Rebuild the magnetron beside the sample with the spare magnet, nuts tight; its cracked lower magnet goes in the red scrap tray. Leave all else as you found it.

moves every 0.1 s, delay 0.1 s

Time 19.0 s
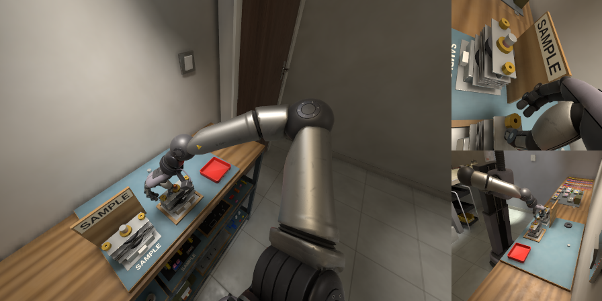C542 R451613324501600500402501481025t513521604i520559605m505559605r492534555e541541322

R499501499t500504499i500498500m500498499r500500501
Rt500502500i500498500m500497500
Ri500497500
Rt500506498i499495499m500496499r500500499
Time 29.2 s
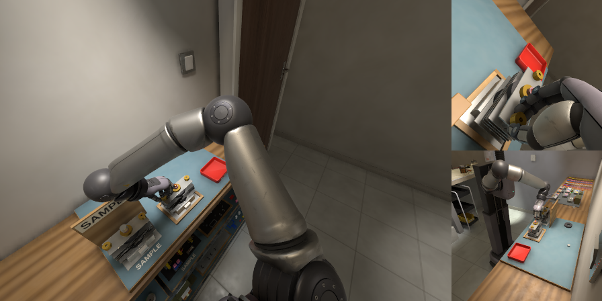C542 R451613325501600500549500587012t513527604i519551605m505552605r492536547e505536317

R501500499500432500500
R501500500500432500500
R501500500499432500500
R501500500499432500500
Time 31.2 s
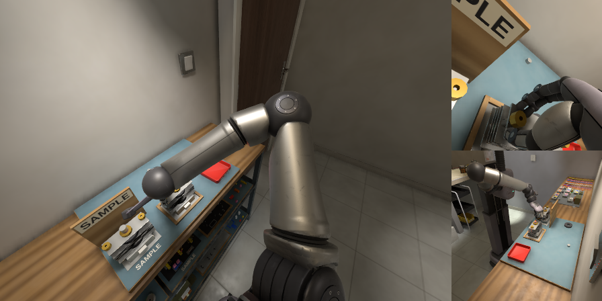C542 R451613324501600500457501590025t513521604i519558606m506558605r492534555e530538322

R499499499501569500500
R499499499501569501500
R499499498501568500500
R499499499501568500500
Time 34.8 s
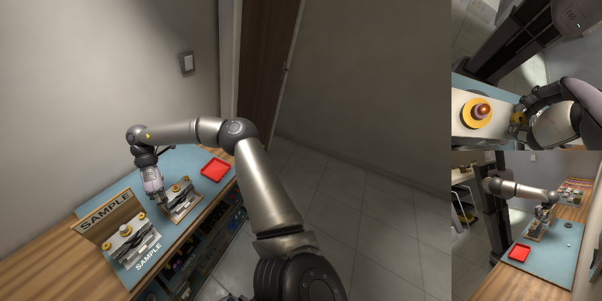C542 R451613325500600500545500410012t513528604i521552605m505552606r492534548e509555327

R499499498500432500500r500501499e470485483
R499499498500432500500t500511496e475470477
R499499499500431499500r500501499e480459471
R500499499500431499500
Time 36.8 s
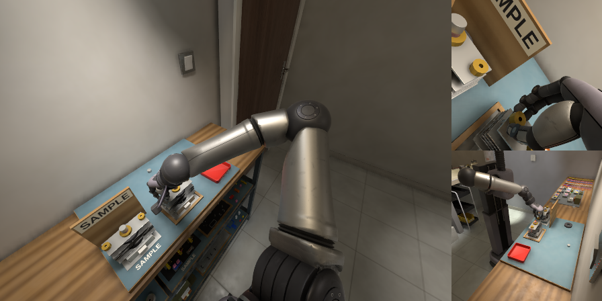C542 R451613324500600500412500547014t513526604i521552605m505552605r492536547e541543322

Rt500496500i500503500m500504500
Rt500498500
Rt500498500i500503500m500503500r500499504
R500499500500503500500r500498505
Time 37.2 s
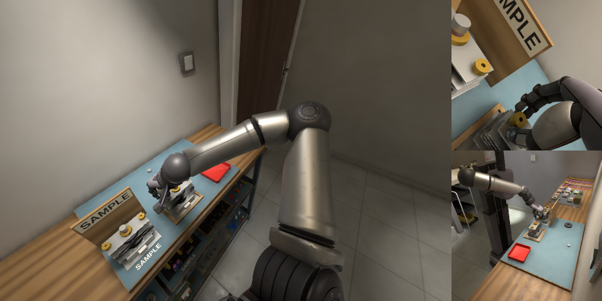C542 R451613324501600500411500546022t513522604i521556605m505557605r492536547e542543322

R500499499500519500500r500498506
R500499499500537500500t500499500r500499505e477490499
R499499498501553500500i499501500
R498500499501562500500r500500502
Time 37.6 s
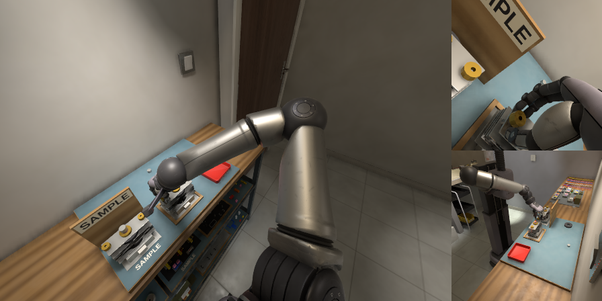C542 R451613324501600499426501567024t513521604i520557605m505558605r492534554e539541322

R498500499501567500500r500500501
R498499499501569500500
R499499499502569500500
R499499499502569500500
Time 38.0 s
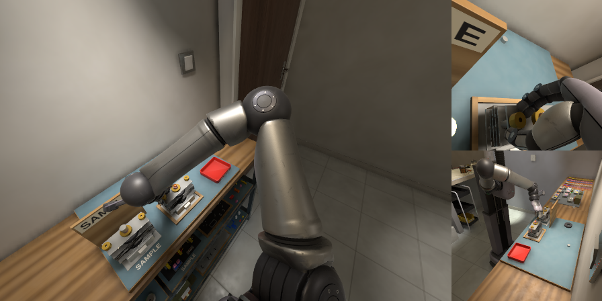C542 R451613324501600499497501600025t513521604i520558605m505558605r492534555e520535319

R499499499501568500500
R499499499501568500500
R500499499501568500500
R500499499501568500500
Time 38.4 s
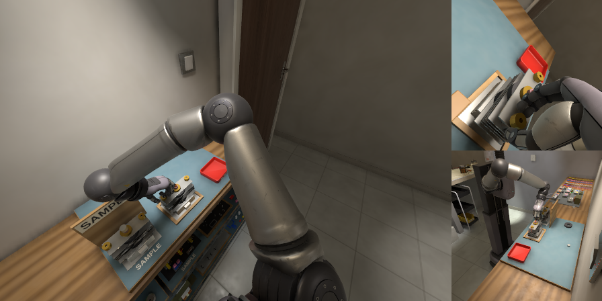C542 R451613325500600500571500570025t513521604i520558605m505558605r492534555e502536315

R500499499501568500500
R500500499500568500500
R500500499500568500500
R500499500500568500500
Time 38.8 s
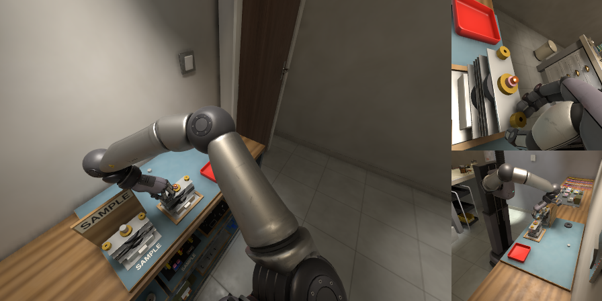C542 R451613324501600500600499495025t513521604i520558605m505558605r492534555e495542315

R500499500501568500500
R501499500501568500500
R501500499501568500500e535509520
R501499499500568500500e549516525
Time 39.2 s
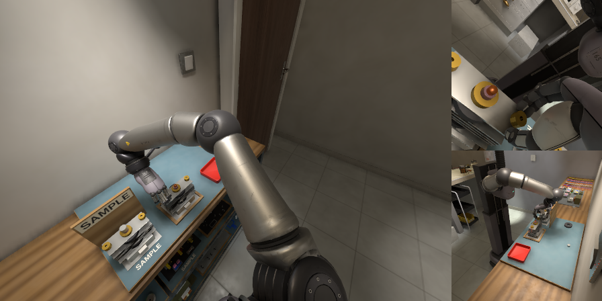C542 R451613325501600501564500424025t513521604i520558605m505558605r492534555e498546319

R501499499500568500500e559522526
R501498499500569500500e564517520
R501499499500569500500e565512512
R500498498500569500500
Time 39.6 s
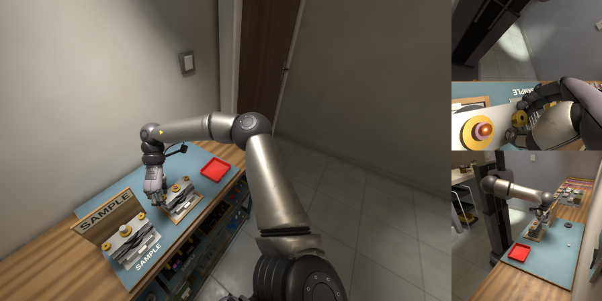C542 R451613325501600501488501401025t513521604i520558605m505558605r492534555e516552327

R500498497500568500500
R500498497500568501500t500503500i500497500m500496500
R500499497500564501500t500504500i500496500m500495500
R499499498500557501500
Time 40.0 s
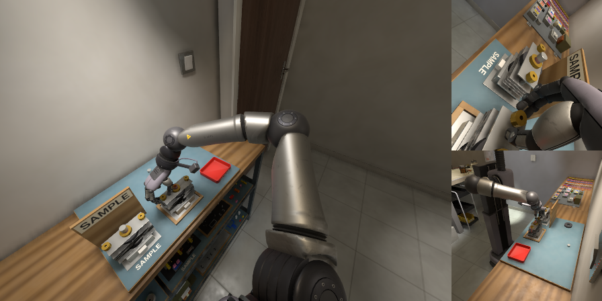C542 R451613325501600501414502449020t513523604i520556605m505555605r492534555e539548325

R499498498500540501500t500503500i500496500m500496500
Rt500503500i500496500m500501500
R499499500500493500500t500502500i500499500m500498499
R499500500500468500500t500506498i500499499m500496498r500500498
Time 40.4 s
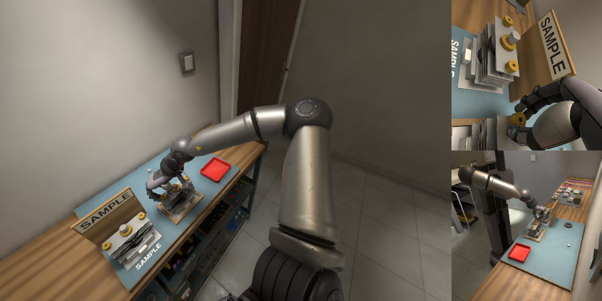C542 R451613325501600501402501481016t513525604i520553605m505554606r492534555e541541322

R500500501499448500500t500504499m500497499
R499500500499437500500r500500497
R499499499499433500500t500504499i499497499m500497499
R499499498499431500500t500505499i499495499m500496499r500500498
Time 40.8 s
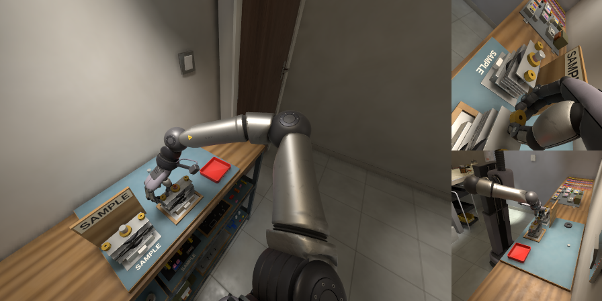C542 R451613325501600501437501422014t513527604i520554605m505553605r492534552e533552328

R499499498499431500500t500506498i499495499r500500498
R500499498499431500500t500508497i499494498m500496498r500500498
R500499499499431500500t500509497m500496498r500500498
R500499499499431500500t500510497i499493498m500494498r500500498
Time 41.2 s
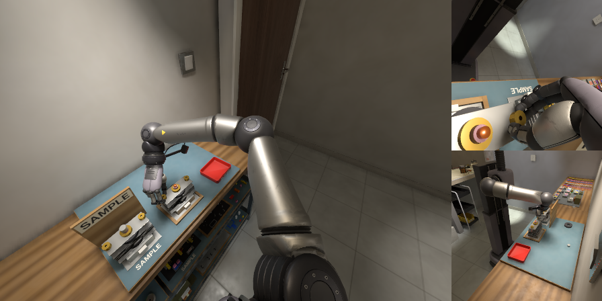C542 R451613325500600500515500401013t513528603i519553604m505552605r492534550e514555328

R500499499500431499500t500510497r500501498
R500499499500432499500
R500499498500432500500r500501499e470482482
R500499499500432500500r500501499e475467476
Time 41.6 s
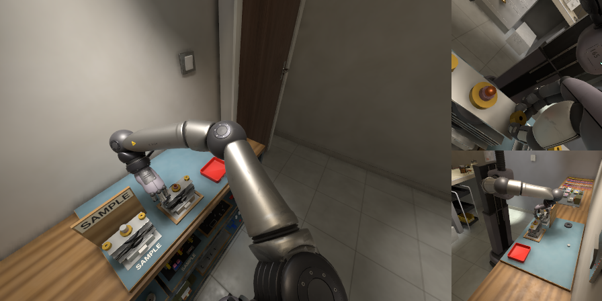C542 R451613325500600500583500444012t513528604i519553605m506552605r492535548e500554323

R500499499500431500500e482459474
R501499499500431499500
R501499500500432499500
R501500500499432499500
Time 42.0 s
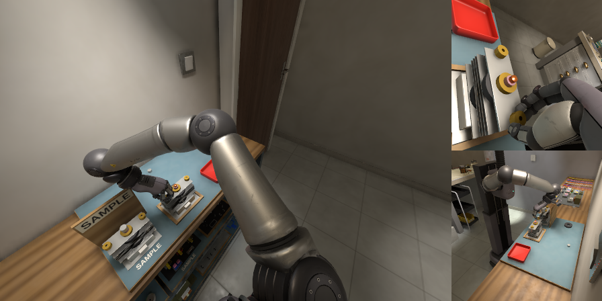C542 R451613325500600501599500513012t513528604i519553605m506552605r492536547e496545317

R501499500499432500500
R500499500499432500500
R500499500500432500500
R500500500500431500500
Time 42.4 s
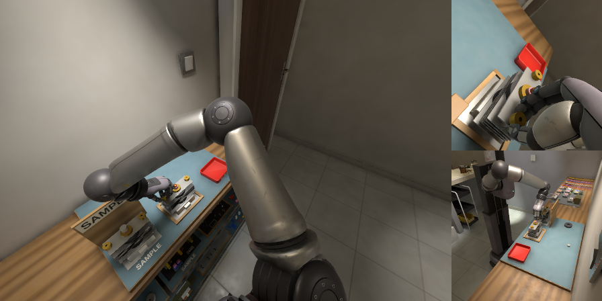C542 R451613325501600500558500581012t512527604i519552604m506551605r492536547e502538317

R500500499499431500500t501512496i500496499r500501499
R500500499499431500500
R500500499499432500500
R500500499499433500500
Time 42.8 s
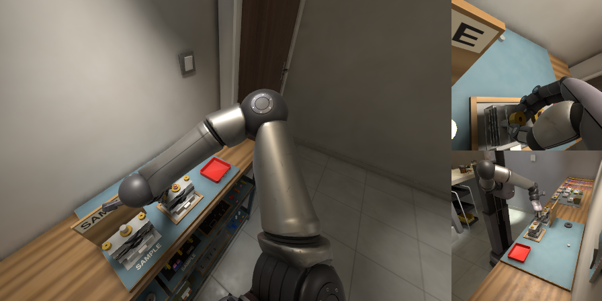C542 R451613324501600500479500598012t513527604i520552605m506551605r492536547e519537320

R500500499500436500500
R499500499500443500500t500509498m499496499
R499499499500459501500t500503500i500498500m500499500
R499499499500476501500t500499500i500501500m500501500
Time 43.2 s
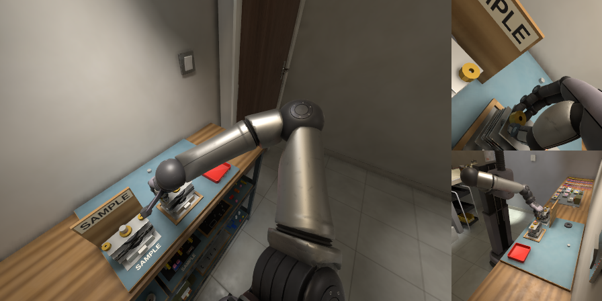C542 R451613324501600500419501558012t513527604i520553605m505551605r492537547e538543323

R499500499500489500500t500498500i500502500m501502500
R499500499t500497500i500503500m500503500
Rt500497500i500503500m500503500
Rt500497500i500502500
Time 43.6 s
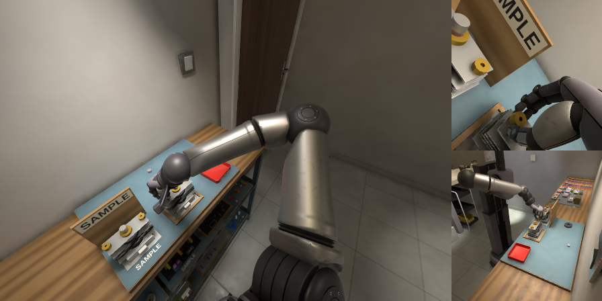C542 R451613324501600500411501546019t513524604i520555605m505554605r492537547e542545323

Rm500503500r500499502
R500499499500503500500t500498500i500501500m500503500r500499504
R500500499500518500500r500499504
R499500499501537500500i500501500r500499505e476489499
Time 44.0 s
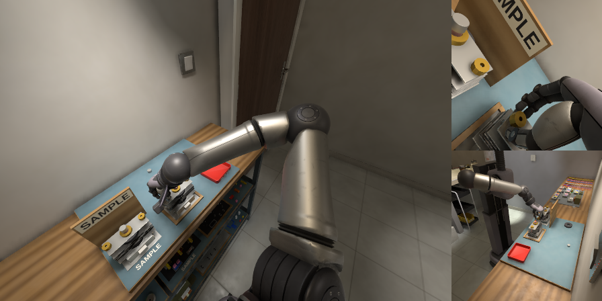C542 R451613324501600500414501551023t513522604i520557605m505557605r492535550e542544323

R499499499501553500500t500499500i500501500r500499504
R498499499501563500500r500499504
R498499499501567500500r500499503
R498499499502569500500
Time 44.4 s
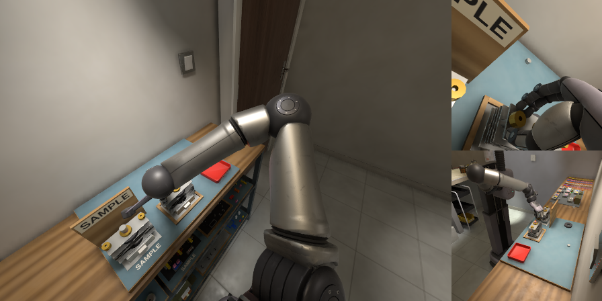C542 R451613324501600499466501594025t513521604i520558605m505558605r492534554e525537321

R499499499502569500500
R499499499502569500500
R499499498501568500500
R499499498501568500500
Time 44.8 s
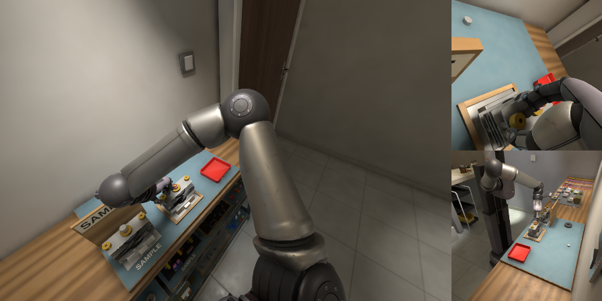C542 R451613325501600500537500593025t513521604i520558605m505558605r492534555e510535318

R499499499501568500500
R500500499501568500500
R500500499501568500500e480513497
R500499499501568500500
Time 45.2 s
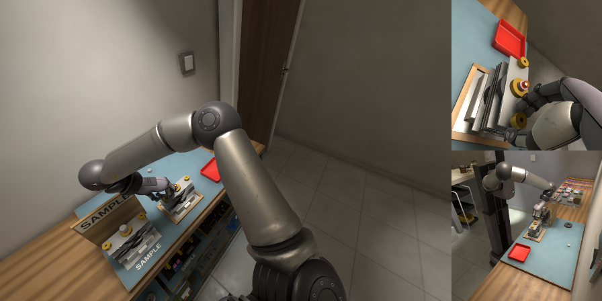C542 R451613325501600500593499536025t513521604i520558605m505558605r492534555e498540315

R500499500501568500500
R500499500501568501500
R501499500501568501500
R501499500500568500500
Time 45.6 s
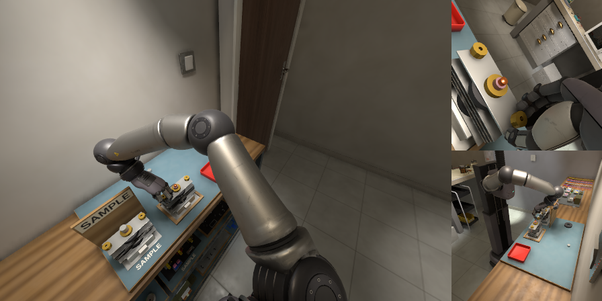C542 R451613325500600501590500456025t513521604i520558605m505558605r492534555e495545316

R501499499500568500500e535511521
R501500498500568500500e549518526
R501500498500568500500e560523527
R501499499500569500500e564520521
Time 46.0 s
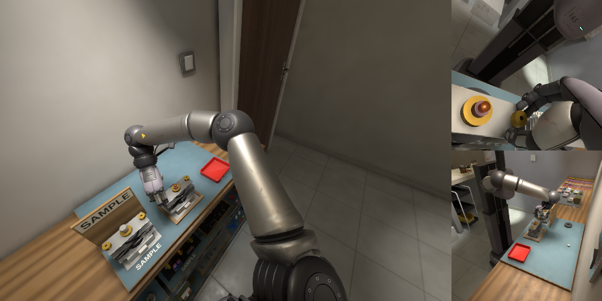C542 R451613325501600501519501402025t513521604i520558605m505558605r492534555e511550325

R501498499500569500500
R500498498500569500500
R500498498500568500500
R500498498500567501500t500503500i500497500m500496500
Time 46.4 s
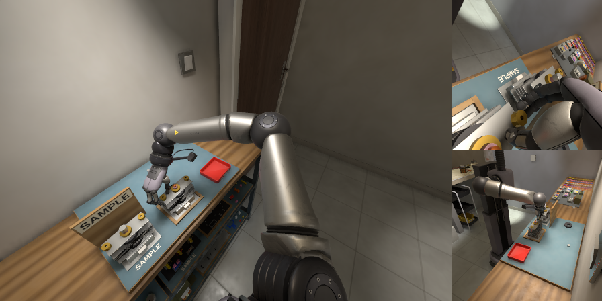C542 R451613325501600501440502420025t513521604i520558605m505558605r492534555e531551328

R500498498500564501500t500504500i500496500m500495500
R499498497500557501500m500495500
R499498498500541501500t500503500i500496500m500496500
R499499499t500503500i500496500m500500499
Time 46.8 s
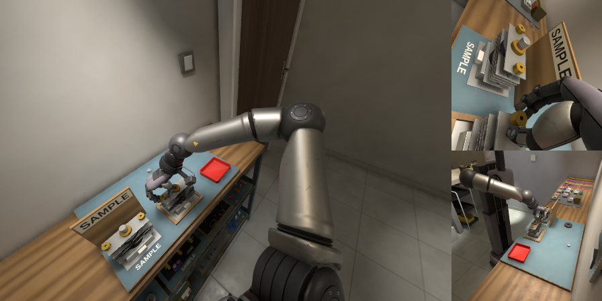C542 R451613324501600501404501471018t513524604i520554605m506554606r492534555e540544323

R499500500500493500500t500499500i500501500m500499499
R499500500500467500500t500504499i499499499m500497498r500500499
R500500501499447500500t501508498i499497499m500494499r500500497
R499499501499437500500t500507498i499497499m500496499
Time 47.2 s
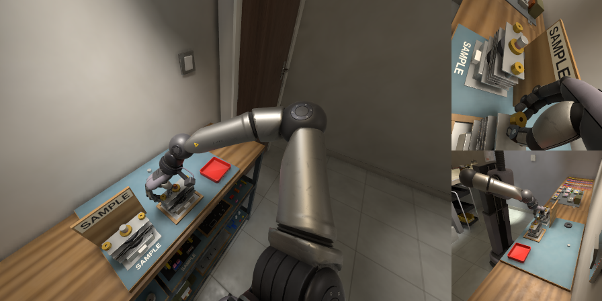C542 R451613325501600501408501460015t513526604i520553605m506553605r492534555e540544323

R499499499499433500500t500506498i500496499m499495499
R499499498499432500500t499506498i499494498m499495498r500500498
R499499498499431500500t500507497m500494497r500500498
R499499499499431500500t500509497i499494498r500500498
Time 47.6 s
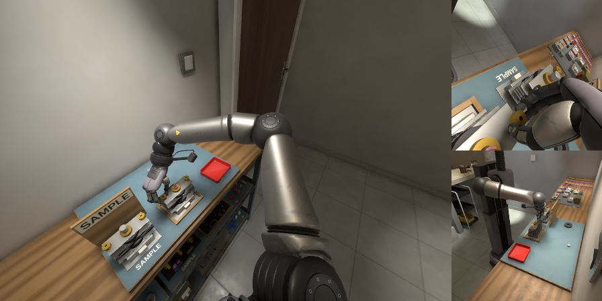C542 R451613325501600501464501407013t514528603i520553605m505552605r492534552e528553328

R500499499499431500500r500500498
R500498499499431500500r500500498
R500498499500431500500t499509497r500500498
R500498499500432500500r500501498
